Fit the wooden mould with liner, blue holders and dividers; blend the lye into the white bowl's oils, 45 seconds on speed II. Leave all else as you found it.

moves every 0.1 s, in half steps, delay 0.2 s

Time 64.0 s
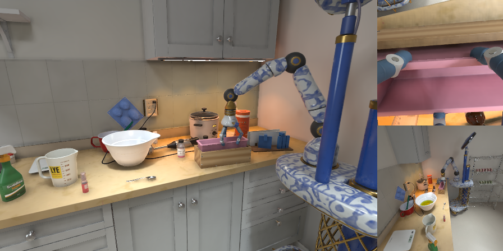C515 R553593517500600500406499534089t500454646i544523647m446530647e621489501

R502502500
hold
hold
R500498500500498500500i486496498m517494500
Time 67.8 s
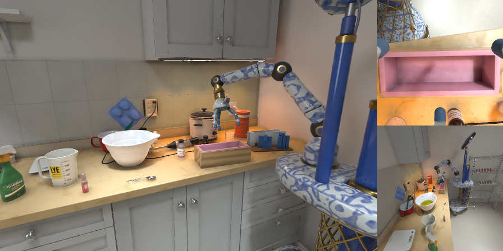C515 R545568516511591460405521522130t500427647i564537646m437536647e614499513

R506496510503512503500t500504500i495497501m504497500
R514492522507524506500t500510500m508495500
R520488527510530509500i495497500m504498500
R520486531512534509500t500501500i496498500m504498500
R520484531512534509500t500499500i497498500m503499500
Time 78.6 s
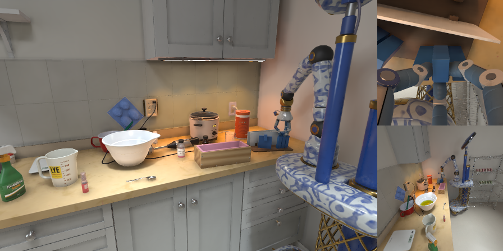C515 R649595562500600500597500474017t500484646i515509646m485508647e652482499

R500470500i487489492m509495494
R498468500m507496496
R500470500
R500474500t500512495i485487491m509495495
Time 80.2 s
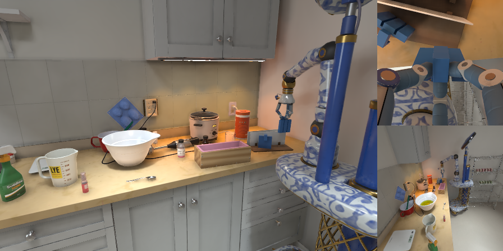C515 R648566562500600501598500479012t500484646i514509646m491505644e655479484

R478484507505466497500
R475488509505464497500t501516492i482482487m511494494
R473488508506464499500
R473488508506464499500
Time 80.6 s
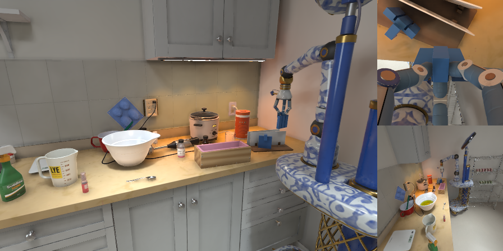C515 R643562564501600505600499503012t500484646i514508646m492505644e654479483

R474488506507462497500
R473490508507462497500
R475488509506462499500t501516492i482483487m509494494
R476488507506462499500
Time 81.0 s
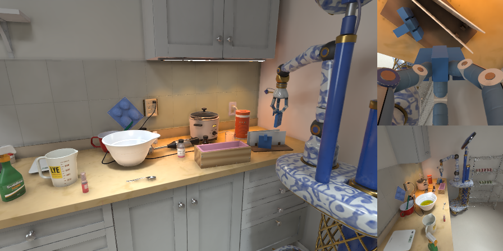C515 R637559566501600510595496531012t500484646i515508647m492505644e654479482

R474488506507464497500
R473488508507464497500
R473488508506462499500t501516492i481483486m508494495
R476488507506462499500
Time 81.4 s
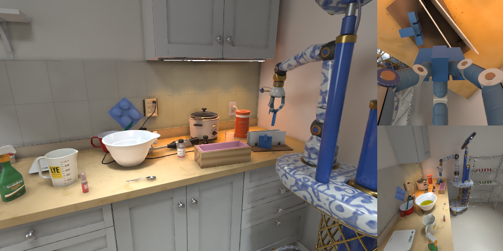C515 R632557568499599515583493556012t500484646i515508647m492505644e654479482

R476488507507462497500
R474490506505464497500
R474492504505464497500
R475492502507462497500t501516492i481482486m507495496
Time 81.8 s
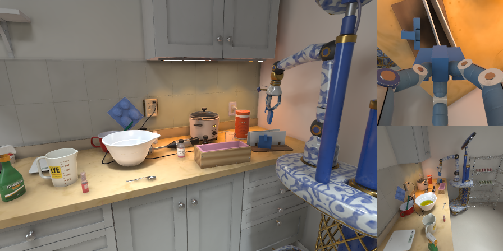C515 R626555569496598518564489576012t500484646i515508647m492505644e654479482

R475490500507462497500t501516492
R475492500505464497500t501516492
R475494500505464497500t501516491i482483486
R476496499505462495500t501516491m507495496
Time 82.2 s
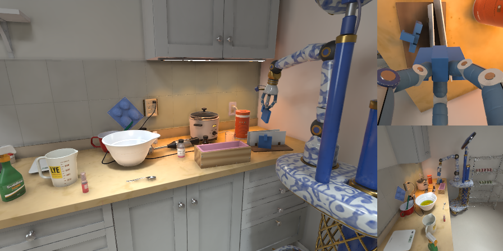C515 R620553570493598521540484590012t500484646i515507647m492505644e654479482

R476494497503462495500t501516491i482482486
R474496496503464495500t501516492m506495496
R474498496505464495500t501516492
R475498494505462495500t501516491
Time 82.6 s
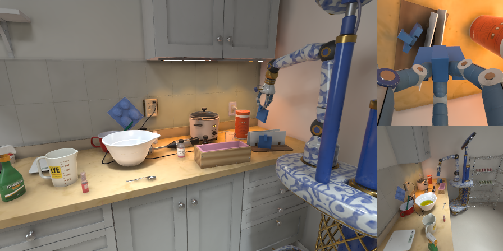C515 R615552569491597521513480597012t500484646i515507647m491505644e653479483

R475498492503462495500t501516491
R476498490503462495500t502516492
R478498491503464495500t502516492m505496497
R478498489503464495500t502516492
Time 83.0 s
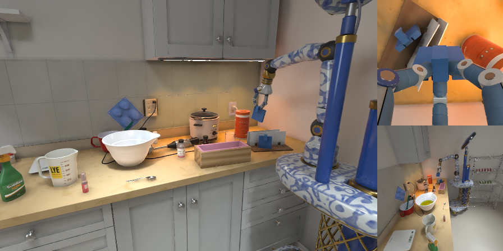C515 R609552568489597522484477596012t500484646i515507647m491505644e653479483

R476500490503464495500t502516492
R478500491503466495500t502516492
R487498493503478497500t502516492
R497498497t502516492
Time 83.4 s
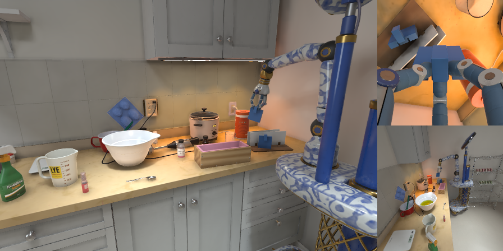C515 R604552566488597521458476587013t500484646i515507646m491505644e652479483

Rt502517491
Rt502517491
R498500500500498500500t502516491
R491498494500484498500t502516492m504496497
R482498490503470495500t502516492
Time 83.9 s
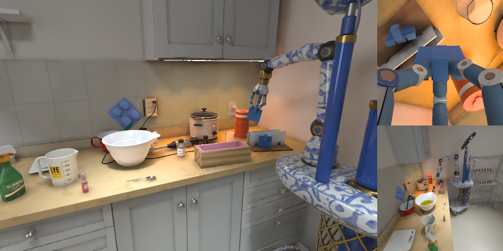C515 R604552565487597521455475586013t500484646i515507646m491505644e652479483

R478498487506464493500t502516492
R478500487503462495500t502516492
R478500487503462495500t502516491
R478498487503464495500t502516491
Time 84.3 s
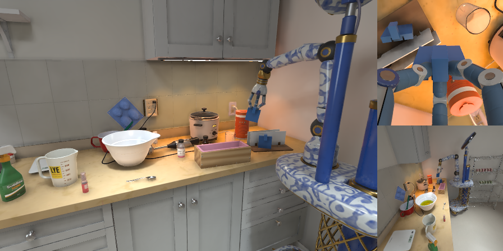C515 R600552563487597521436476573013t500484646i515507646m491505644e652479483

R479498485503464495500t502516491
R479498485503462495500t502516492
R479500483506462493500t502516492
R481500483506462493500t502516492
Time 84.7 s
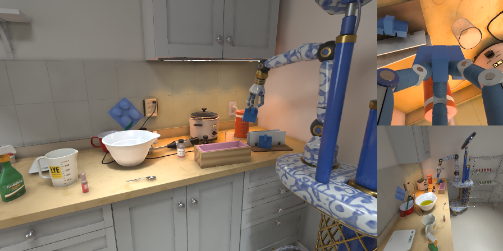C515 R595552560485597519418477552013t500484646i515507646m491505644e651479483

R482500481503464495500t502516492
R481500483501464494500t502516491
R482500481501462494500t502516491i482482485
R484500482501462494500t502516491
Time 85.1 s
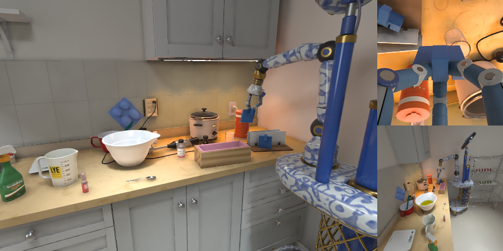C515 R591552556485597518405481526013t500484646i515507646m491505644e651479483

R486502480501464494500t502516492i482482486
R486502480501464494500t502517492
R486504480501462496500t502517492
R486504478501462496500t502517491
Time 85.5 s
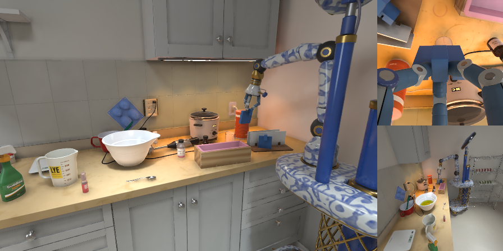C515 R587553552485598515401485498013t500484646i515507646m491505644e650479483

R486504478499462494500t502517491
R486502478499464494500t502517491
R489504477499464494500t502517491
R491504477499464494500t502517491
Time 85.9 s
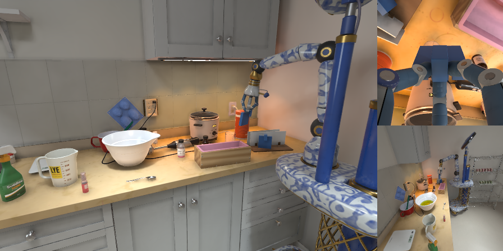C515 R584554548485598511405489470013t500484646i515507646m491505644e649479484

R489504477499462494500t502517491
R487506476499462494500t502517491
R489504477499462494500t502517491m504496498
R491504477499464494500t502517491
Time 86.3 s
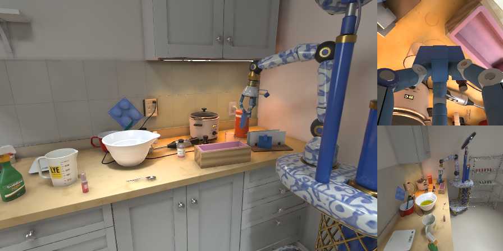C515 R582555543488599507417493445013t500484646i515507646m491505644e648480484

R489504477499464496500t502517491
R489504477499462496500t502517491
R489504477499462494500t502517491
R489506477499464494500t502517491
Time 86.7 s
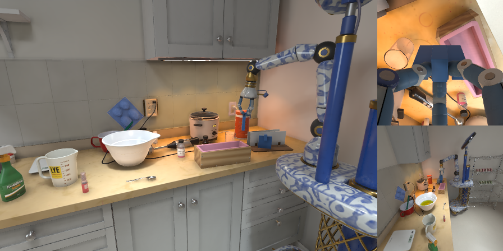C515 R579556537491599503435496424013t500484646i515507646m491504645e647480485

R489506477499464494500t502517491
R489506477499462494500t502517491
R490510479499466494500t502517491
R492516482499472496500t502517491
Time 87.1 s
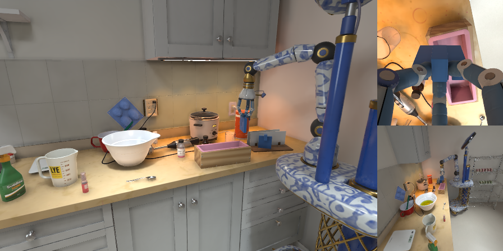C515 R577558532495600501459499409013t500484646i515507646m491504645e645480486

R493528486498478498500t502517491
R496540491500484498500t502517491
R499542496t502517491
R500536498t502517491
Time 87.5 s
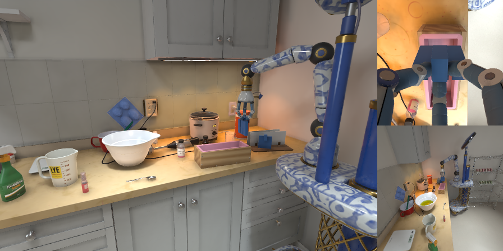C515 R575563529498600500478499403013t500484646i515507646m491504645e643480487

R500522500t502517491
R500506500t502517491
Rt502517491
Rt502517491
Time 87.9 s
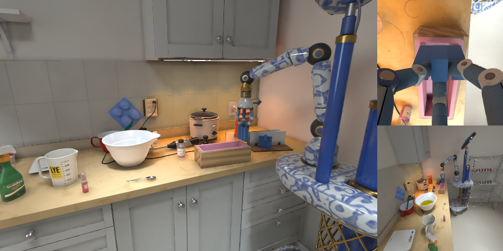C515 R575570528498600500479500402013t500484646i515507646m491504645e642481488

Rt502517491
R500504502499502504500t502517491
R500510502499506506500t502517491
R502510502499506506500t502517491
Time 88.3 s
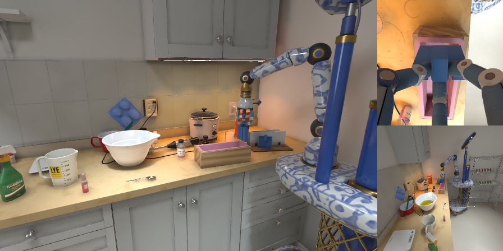C515 R575570528498600500479500402013t500484646i515507646m491504645e642481488

R500508500499506506500t502517491
R500504500t502517491
Rt502517491
R500500500500500502500t502517491
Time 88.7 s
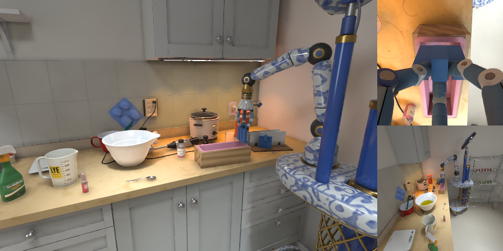C515 R575572529494600499475498403013t500484646i515507646m491504645e643480488

Rt502517491
R500498500t502517491
R500500500t502517491
R500506500t502517491
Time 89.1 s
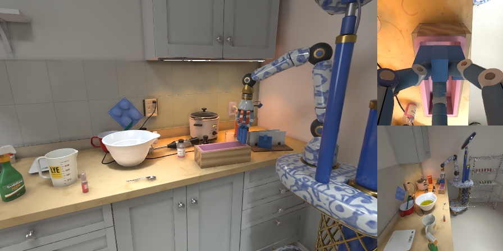C515 R575572529493600499475497403013t500484646i515507646m491504645e643480488

R500514500t502517491
R500520500t502517491
R500522500t502517491
R500528500t502517491
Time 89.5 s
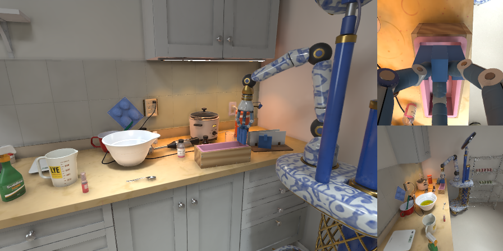C515 R575574529493600499475497403013t500484646i515507646m491504645e642481489

R502536500t502517491
R502540500t502517491
R502538500t502517491i483482487
R502534498t502517491
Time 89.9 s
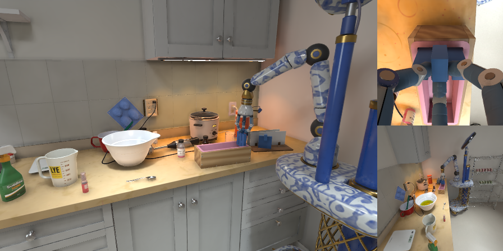C515 R575582529493600499475497403013t500484646i515507646m491504645e640481491

R502528500t502517491
R502524500t502517491
R504522501t502517491
R502520500t502517491
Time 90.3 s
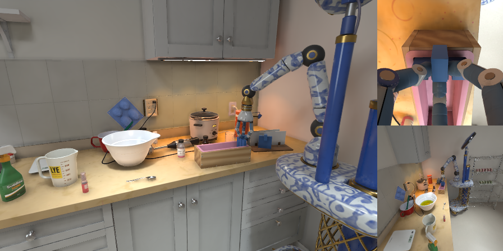C515 R575589529493600499475497403013t500484646i515507646m491504645e638482494

R502518500t502517491
Rt502517491
Rt502517491
Rt502517491
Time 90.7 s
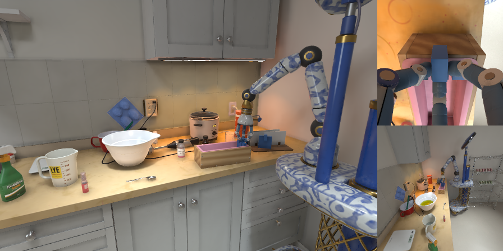C515 R576593529493600499475497403013t500484646i515507646m491504645e636483495

R500500500t502517491
Rt501513494i486488491m503497498
Rt500505498i495495497m501499499
Rt500499500i501500500m499500500
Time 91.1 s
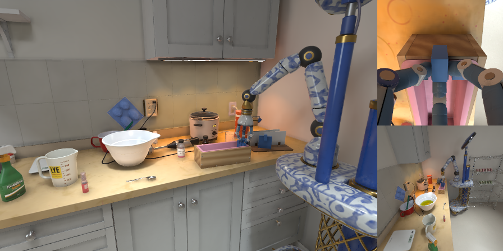C515 R576593529493600499475497403013t500484646i515507646m491504645e636483495

Rt500499500i501500500m499501500
Rt500498500i501500500m498501500
Rt500498500i502500500m498501500
Rt500494499i505502499m493504500
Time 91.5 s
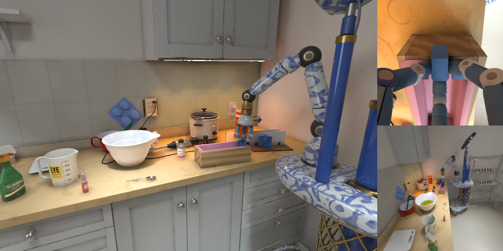C515 R576593529493600499475497403017t500481647i517509647m489505645e636483495

Rt500493499i506504499m491506501
Rt500496500i504503500
Rm494504502
Rm497502501
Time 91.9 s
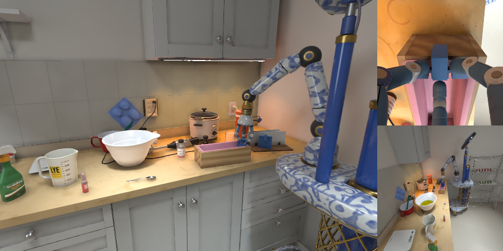C515 R576593529493600499475497403031t500475646i522512646m482510645e636483495

hold
hold
R500482498t500497500i502502500m497502500
R500462500
R502446502500502500500
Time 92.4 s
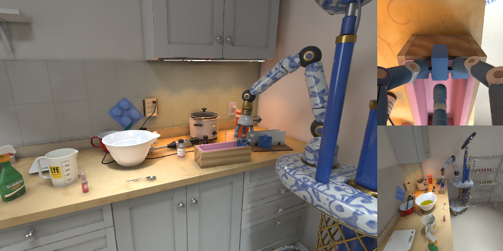C515 R576593529493600499475497403034t500475646i522512647m479512646e637483495

R503438505500508500500
R508442512502516502500
R510448519501524504500
R511452525503532507500
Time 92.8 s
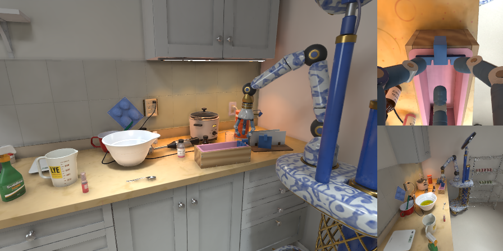C515 R576581529492600500471498404039t500472646i524514647m476514646e642481489

R512452527502536509500
R514454528502536509500
R516456530503538507500
R516460528503538507500
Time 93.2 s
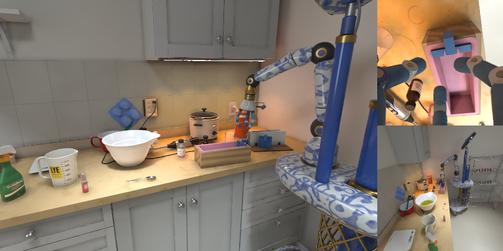C515 R579570535487599504449497414039t500472646i524514647m476514646e647480485

R517464526503536507500
R519468525501538504500
R519474525499538504500
R519480523499536504500
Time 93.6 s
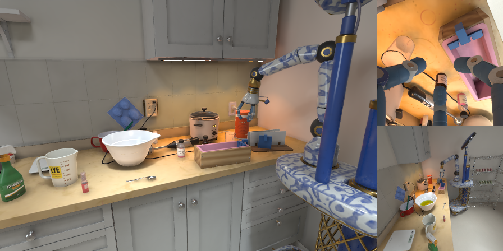C515 R582562541484598509427495432039t500472646i524514647m476514646e650479482

R524484522499538504500
R524490522497538503500
R524494520497538503500
R526496520497538503500
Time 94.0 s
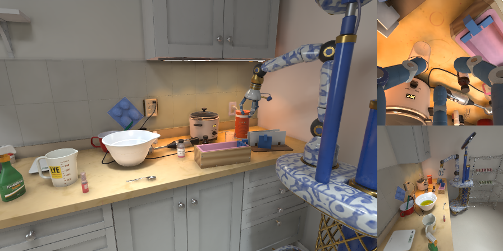C515 R587558546484598513411491455039t500472646i524514647m476514646e652479480

R528498519495538503500
R527500516495538503500
R527502516496536501500
R527502515496536501500
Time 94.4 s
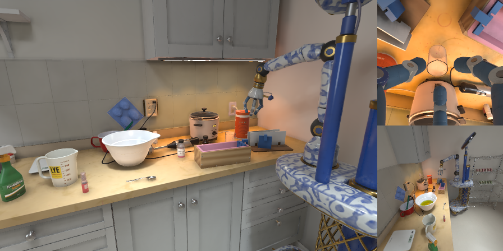C515 R593557550485598514402488483039t500472646i524514647m476514646e652479480

R527504515496538501500
R530506513494538501500
R530508511492538498500
R531510507492536498500
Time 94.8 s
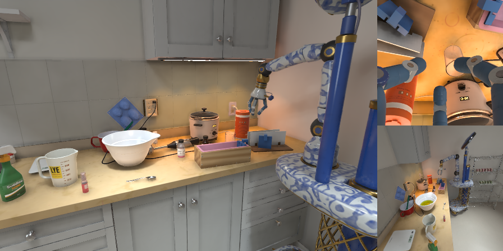C515 R599558553488598514401487511039t500472646i524514647m476514646e653479480

R532510505492536498500
R534512504493538496500
R534516504491536496500
R533516501491536496500
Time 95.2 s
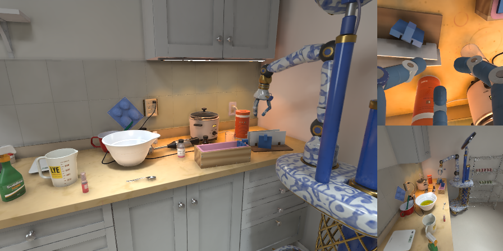C515 R606560555493599511408489538039t500472646i524514647m476514646e652479481

R533518499489536495500
R531520499491534496500
R529524500491530496500
R525534500493524496500
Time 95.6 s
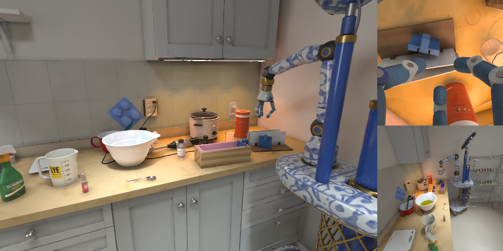C515 R613564555498600505422495562039t500472646i524514647m476514646e652479483

R516544500494518499500
R508546500498510500500
R504538501
R500522498500500500500
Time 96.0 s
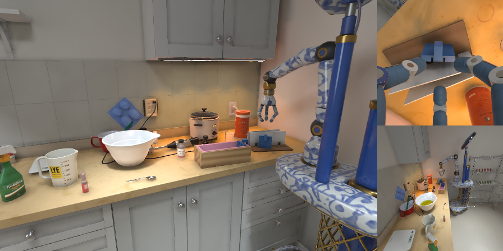C515 R618572555500600500434500575039t500472646i524514647m476514646e651480487

hold
R500500500
hold
R502502502
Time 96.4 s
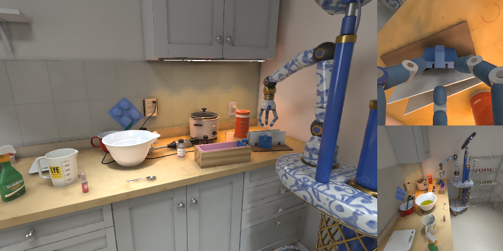C515 R618576554500600500434500575039t500472646i524514647m476514646e650480488

R503512507
R505524513
R508540520
R509552525
R507548522
